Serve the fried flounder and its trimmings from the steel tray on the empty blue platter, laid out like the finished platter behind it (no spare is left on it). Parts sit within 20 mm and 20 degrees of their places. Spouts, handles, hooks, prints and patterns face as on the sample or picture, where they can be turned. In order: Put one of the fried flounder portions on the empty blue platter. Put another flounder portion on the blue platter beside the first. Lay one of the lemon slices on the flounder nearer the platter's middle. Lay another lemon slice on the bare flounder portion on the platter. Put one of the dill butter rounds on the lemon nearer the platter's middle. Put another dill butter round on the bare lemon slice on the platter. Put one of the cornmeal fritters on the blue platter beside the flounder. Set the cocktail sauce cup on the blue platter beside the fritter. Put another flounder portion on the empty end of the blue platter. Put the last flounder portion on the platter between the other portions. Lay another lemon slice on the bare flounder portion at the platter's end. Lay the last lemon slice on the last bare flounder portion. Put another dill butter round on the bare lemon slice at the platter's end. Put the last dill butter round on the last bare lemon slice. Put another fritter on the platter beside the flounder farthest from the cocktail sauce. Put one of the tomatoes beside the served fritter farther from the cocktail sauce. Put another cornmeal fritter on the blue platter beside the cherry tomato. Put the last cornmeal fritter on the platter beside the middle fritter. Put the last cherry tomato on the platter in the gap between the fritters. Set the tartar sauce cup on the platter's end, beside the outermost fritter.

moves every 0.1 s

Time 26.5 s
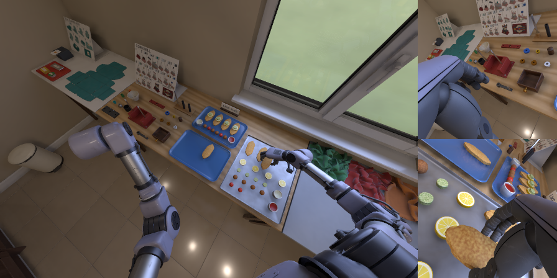C561 R587710325500600499418501557048t515512624i523575625m505575625r488541560l473539553e624624243 L413630316500600500542500409096t515512623i526395624m505394625r484394622l460398603e461628243

R444500510
R445500509
R445500509500499500500
R445500509
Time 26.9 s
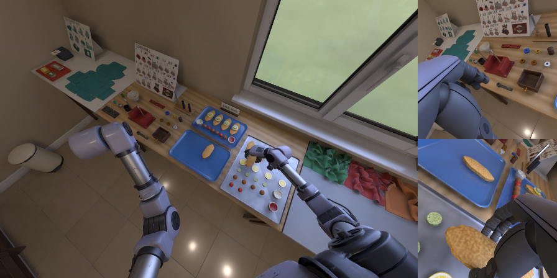C561 R563710329500600500418500557048t515512624i523575625m505575625r488541560l473539553e605640242 L413630316500600500542500409096t515512623i526395624m505394625r484394622l460398603e461628243

R445499509500499500500
R446500509
R446500509501499500500
R444500509
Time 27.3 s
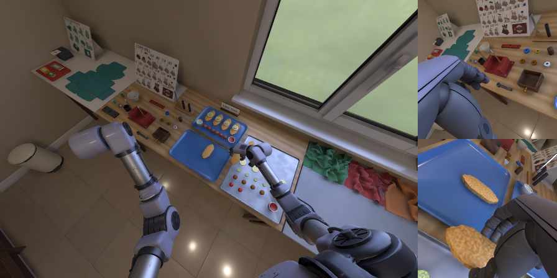C561 R539710333500600500417500555047t515513625i523575625m505575625r488541560l473539553e581650245 L413630316500600500542500409096t515512623i526395624m505394625r484394622l460398603e461628243

R445502508500499500500
R448507508
R452513508500499500500
R465519506
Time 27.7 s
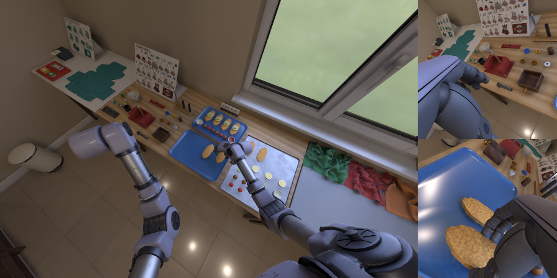C561 R516713337500600500416500554047t515513625i523575625m505575625r488541560l473539553e559651249 L413630316500600500542500409096t515512623i526395624m505394625r484394622l460398603e461628243

R482522503t499506500m500498500r500501499
R494519500
R498513500
R500507500
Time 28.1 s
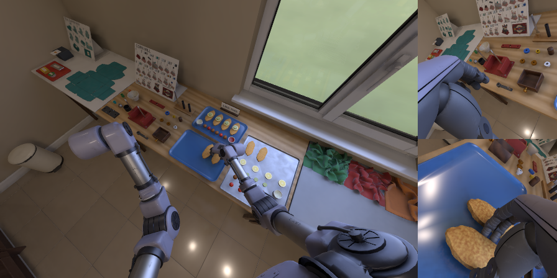C561 R511721337500600500416500554047t514513625i523575625m505575625r488542559l473539553e553650252 L413630316500600500542500409096t515512623i526395624m505394625r484394622l460398603e461628243

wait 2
Rt501506499
Rt501505500i500498500
R500501500t500501500i500499500m500499500
R500502500t500499500i500501500m500501500
hold
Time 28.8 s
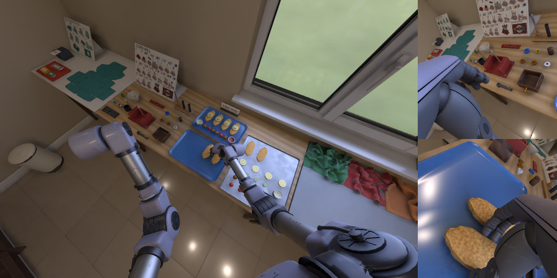C561 R511721338500600500416500554048t514512625i523575625m505575625r488542559l473539553e553650252 L413630316500600500542500409096t515512623i526395624m505394625r484394622l460398603e461628243

Rt500499500i500501500m500501500
Rt500499500i500501500m500501500
R500499500t500497500i500503500m500503500
R501493500t500494500i501509500m500508500r500499502l500500502
R503485499t501493500i501510500m500510500r500499505l500499504
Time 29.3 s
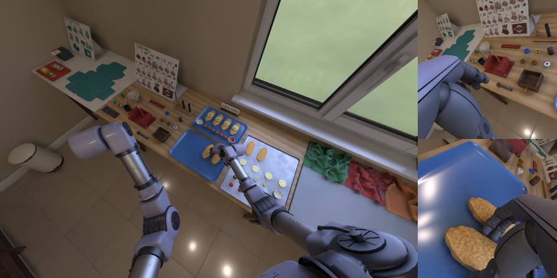C561 R512721337500600500416500554057t514508625i523580625m505580625r488542559l473539554e553650252 L413630316500600500542500409096t515512623i526395624m505394625r484394622l460398603e461628243

R512477495500498500500t501496500r500499505l500499504
R524474490500496500500t501500500r500499504l500499503
R537479486500495500500r500499503l500500502
R544489483499494500500i500501500
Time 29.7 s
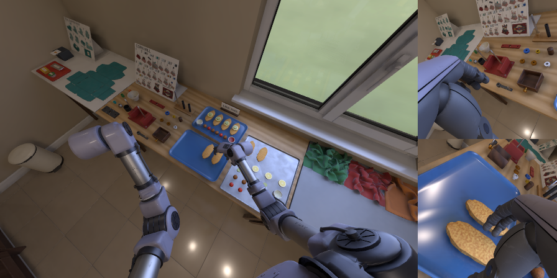C561 R521711334500600501414500550067t515505625i524587625m505587625r489540565l473537558e564652246 L413630316500600500542500409096t515512623i526395624m505394625r484394622l460398603e461628243

R549496481499493500500l500500501
R550499481500493500500
R550500480500493500500
R549500480499493501500
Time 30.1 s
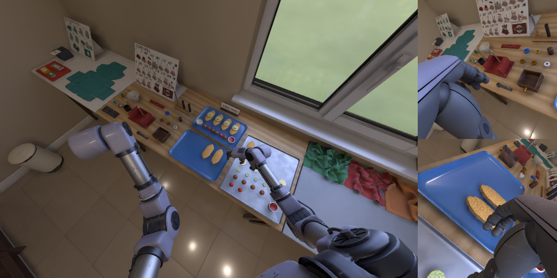C561 R542710325501600501409500541067t515506625i524588625m505588625r489540566l473537559e588649241 L413630316500600500542500409096t515512623i526395624m505394625r484394622l460398603e461628243

R550500481499492501500
R550500481500493500500
R550501480500493500500
R548502481499493500500
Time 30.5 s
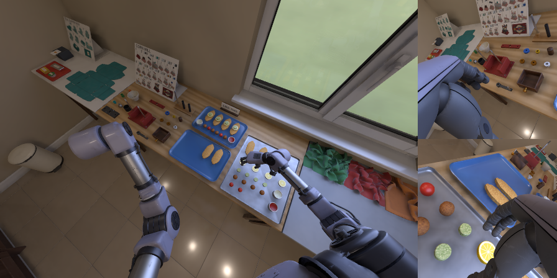C561 R564710316500600500405500531067t515506625i524588625m505588625r489540566l473537559e612636239 L413630316500600500542500409096t515512623i526395624m505394625r484394622l460398603e461628243

R549503482500493500500
R549504481500493500500
R546505481499493500500
R541506484499494500500
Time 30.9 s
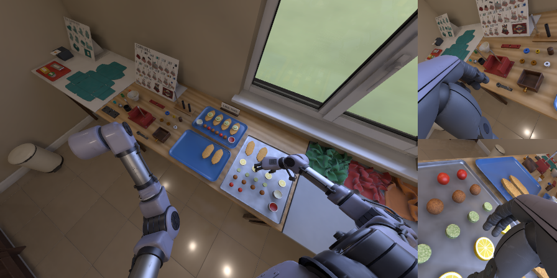C561 R582711309500600500402500522067t515506625i524588625m505588625r489540566l473537559e628620240 L413630316500600500542500409096t515512623i526395624m505394625r484394622l460398603e461628243

R530505488500496500500
R520504492500497500500
R510502496
R503501499
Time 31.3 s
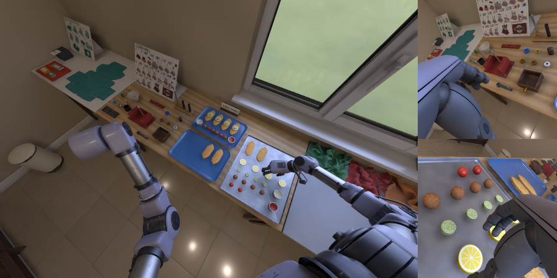C561 R594713305500600500401500516067t515506625i524588625m505588625r489540566l473537559e632615242 L413630316500600500542500409096t515512623i526395624m505394625r484394622l460398603e461628243

hold
hold
R499505500i500498500m500498500
R499510500t500504500i500495500m500495500
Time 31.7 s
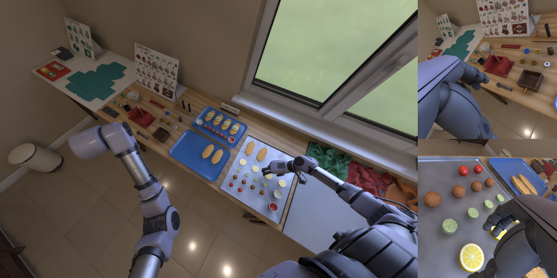C561 R594714305500600500401500516067t515506625i524587625m505587625r489540566l473537559e631616242 L413630316500600500542500409096t515512623i526395624m505394625r484394622l460398603e461628243

R499515499
R501516500i500495500m500495500
R500515500t500503500i500495500m500495500
R500512500t500504500i500495500m500495500
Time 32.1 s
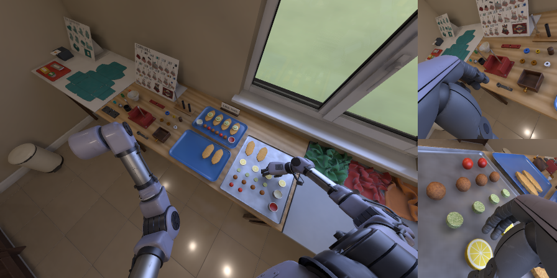C561 R594721304500600500401500516055t515510625i523580625m505580625r489540566l473537559e626623241 L413630316500600500542500409096t515512623i526395624m505394625r484394622l460398603e461628243

R500508499i500495500m500495500
R500504500t500504500i500495500m500495500
Rt500504500i500495500m500495500
Rt500504500i500495500m500495500
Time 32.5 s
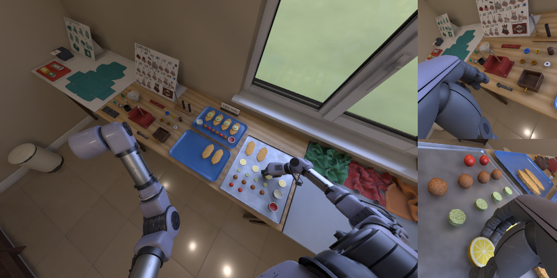C561 R594723304500600500401500516044t515515625i523574625m505574625r489540566l473537559e625625240 L413630316500600500542500409096t515512623i526395624m505394625r484394622l460398603e461628243

Rt500505500i500495500m500495500
Rt500505500i500495500m500495500
Rt500501500i500499500m500499500
Rt500505499i500498499m500498499r500500499l500500499
Rr500500498l500500498
Rt500507499i500497500m500497499r500500497
R500499500r500500497l500500498
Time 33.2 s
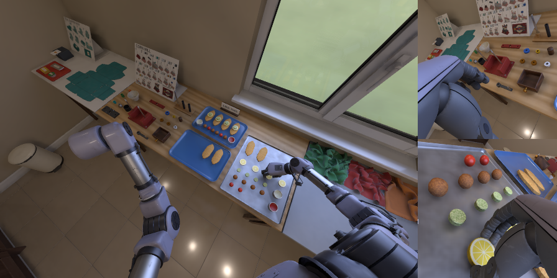C561 R594723304500600500401500516040t515517624i523571625m505571625r489540564l473537558e625625240 L413630316500600500542500409096t515512623i526395624m505394625r484394622l460398603e461628243

R500492500
R497483502
R487475507i500497499r500501499l500501499
R474473511
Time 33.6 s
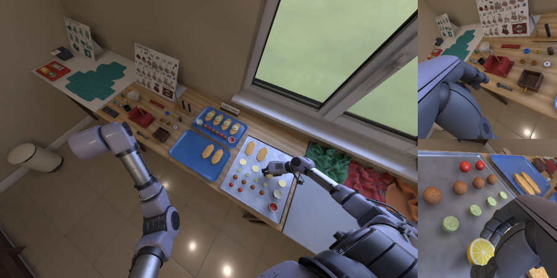C561 R592716305500600500401500516039t515517624i523571626m505571625r489540562l473538556e628620241 L413630316500600500542500409096t515512623i526395624m505394625r484394622l460398603e461628243

R461479517
R453489520
R448496522
R450499522
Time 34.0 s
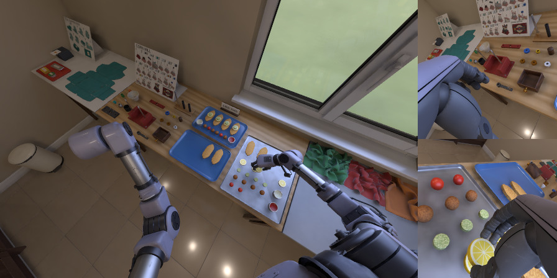C561 R573710314500600500401500516039t515517624i523571625m505571625r489541561l473538556e619630242 L413630316500600500542500409096t515512623i526395624m505394625r484394622l460398603e461628243

R450500522
R449500521
R448500522
R449500522
